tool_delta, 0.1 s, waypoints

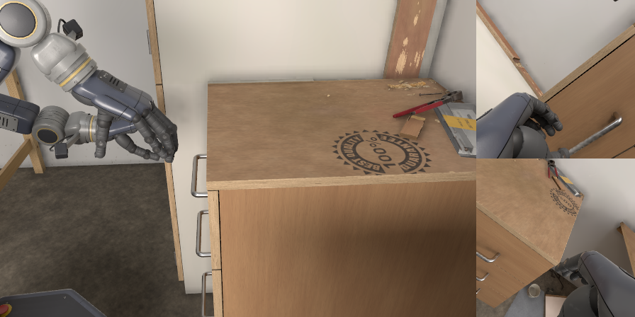R -167 323 552, 0 100 0, 100 0 7, 96, tips 15 -9 124, 21 101 126, 4 102 125, -12 103 122, -27 98 105. L -178 455 776, 71 70 6, -70 72 -5, 25, tips 15 -27 124, 21 -66 126, 4 -67 126, -13 -66 122, -28 -69 110. Base. Camera 561, 0 53 85, 100 0 0

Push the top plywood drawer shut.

R500500500500500500501t500500500i500502500m500500500r500500500l499503498 L500501491500500500501t500500500m500500500r500500499l500500500 B500500500
